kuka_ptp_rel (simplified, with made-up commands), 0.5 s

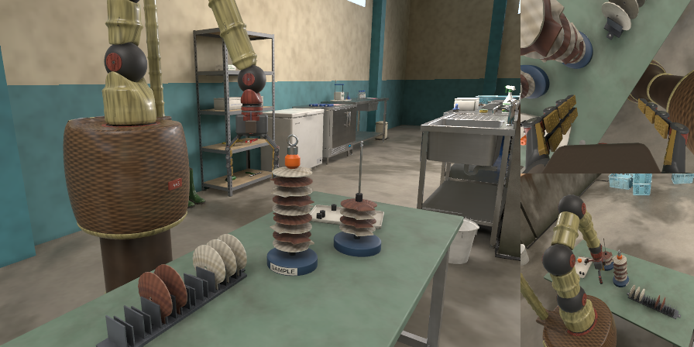R joints -12 4 52 103 -4 21 82, 437 83 222, 0 -3 -100, -91 -41 1, 120. Torso joints 377. Base. Camera 986 -879 490, -46 85 -24, 88 47 -2

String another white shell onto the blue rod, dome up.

PTP_REL {A1 27.16, A2 -2.30, A3 9.81, A4 -5.63, A5 36.26, A6 8.13, A7 -51.67}
